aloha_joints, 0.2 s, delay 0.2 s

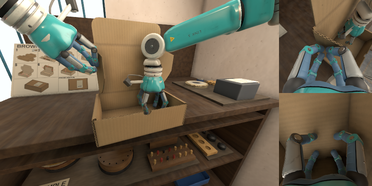R joints 93 32 -92 81 -84 72 -75, 505 -78 14, 1 0 -100, 78 -63 1, 49, tips 0 -33 122, 34 0 122, 0 29 122, -33 0 121. L joints 73 61 -58 132 -129 64 12, 474 105 175, 61 -46 -65, -5 -84 54, 9, tips 0 10 122, 13 0 122, 0 -12 123, -12 0 123. Torso joints 332. Base. Head -5 21. Camera 169 -6 202, 93 -8 -35, -8 -100 0
[1.266, 1.063, -1.015, 2.302, -2.253, 1.112, 0.202, 0.07, 0.000, 0.010, 0.122, 0.013, 0.000, 0.122, 0.000, -0.012, 0.123, -0.012, 0.000, 0.123, 1.621, 0.556, -1.601, 1.414, -1.475, 1.249, -1.302, 0.39, 0.000, -0.033, 0.122, 0.034, 0.000, 0.122, 0.000, 0.029, 0.122, -0.033, 0.000, 0.121, 0.332, 0.000, 0.000, 0.000, -0.080, 0.358]

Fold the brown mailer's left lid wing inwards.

[1.360, 0.770, -1.112, 2.111, -2.541, 1.403, 0.527, 0.15, 0.000, 0.018, 0.126, 0.014, 0.000, 0.123, 0.000, -0.013, 0.123, -0.013, 0.000, 0.123, 1.597, 0.552, -1.616, 1.403, -1.489, 1.233, -1.303, 0.51, 0.000, -0.038, 0.123, 0.037, 0.000, 0.123, 0.000, 0.039, 0.123, -0.038, 0.000, 0.123, 0.333, 0.000, 0.000, 0.000, -0.080, 0.358]
